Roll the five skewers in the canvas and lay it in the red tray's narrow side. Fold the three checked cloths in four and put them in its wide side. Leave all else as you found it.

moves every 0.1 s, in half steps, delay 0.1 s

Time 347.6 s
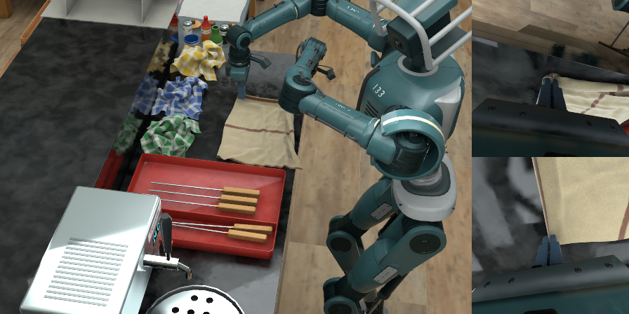C542 R504836694507600499486500401002e564770735 L540834684474596504486500401003e538768610

R463498509502500508500 L512502503498502492500
R457496510502502511500 L517502504500502490500
R457496510502502511500 L519504501500504490500
R468496507 L520504499498504492500
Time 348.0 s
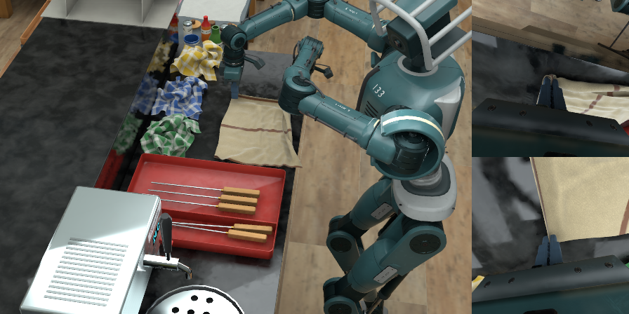C542 R498836695504600500486500401002e561771733 L539834685476597504487500401003e538769610

L522502500
hold
hold
R491496503 L517504500498504492510
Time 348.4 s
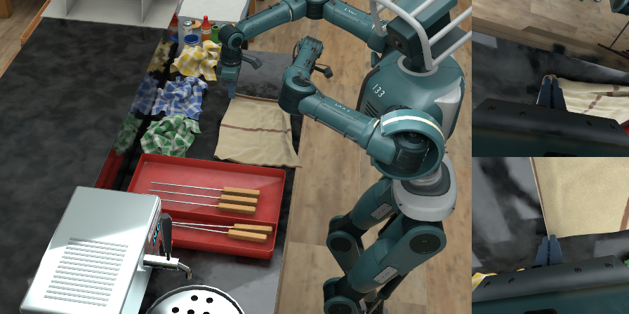C542 R497836695503600500486500401002e560771731 L539834685476597503487500401003e538769610

L513506502498504492511
R497500501 L502504501
R501502498501500503500 L494504501
R503502499
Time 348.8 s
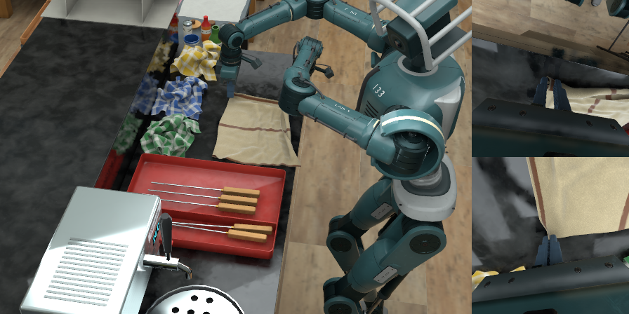C542 R496836695501600500485500401002e561771732 L541835685479598503485500401014e538770610

hold
hold
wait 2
R497500501 L503500499501500498500
R494500501501500503500 L507500500502500497500
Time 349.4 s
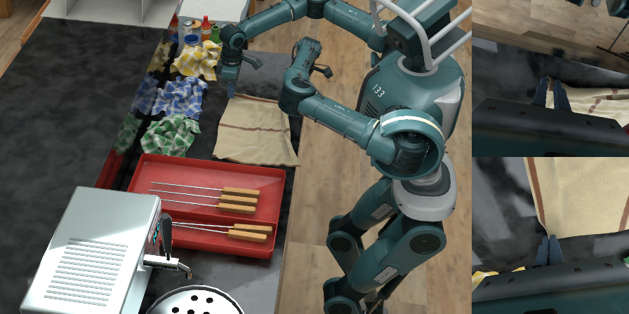C542 R496836695500600500485500401002e561771732 L540835685480598503485500401014e538770610

R492500502 L510502500502500497500
R492500502 L511502498501500496500
R492500502501500503500 L511500498502500494500
R490500500e499492497 L511500498
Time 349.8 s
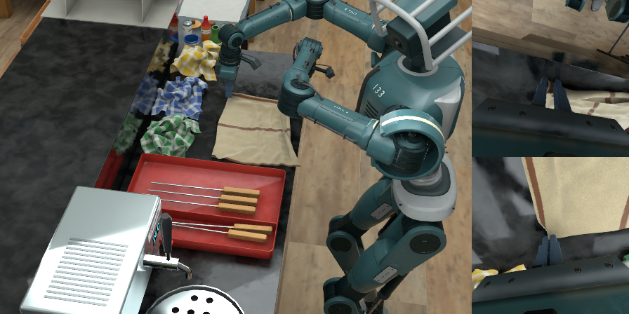C542 R494836696499600500485500401002e561771732 L543835685483598505485502401014e538771610

R489500502501500503500 L513502499502500497500
R489500502 L516502498503500495500e498496499
R489502502501500503500 L514500497502500494500
R489500502 L514500497501500496500
